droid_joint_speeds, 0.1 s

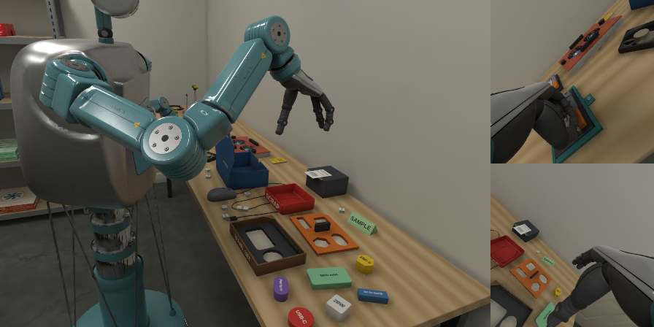R joints 73 36 -33 99 57 -97 19, 560 -221 1162, 3 1 -100, 94 34 3, 96, tips 15 -12 123, 21 106 124, 4 106 125. L joints -31 32 65 76 75 -60 -49, 149 698 824, 4 1 -100, -94 -33 -4, 0, tips 18 -38 106, 20 -51 108, 6 -43 75. Torso joints 343. Base. Camera 394 -935 1358, 5 93 -38, 100 -4 3

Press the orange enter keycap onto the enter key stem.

[0.01, -0.02, -0.01, -0.01, -0.01, -0.01, 0.01, 0.00, 0.000, 0.000, 0.000, 0.000, 0.000, 0.000, 0.000, 0.000, 0.000, 0.07, 0.01, -0.04, -0.14, 0.02, 0.04, -0.11, 1.00, 0.000, -0.013, -0.002, 0.000, 0.000, 0.000, 0.000, 0.000, 0.000, -0.001, 0.000, 0.000, 0.00]
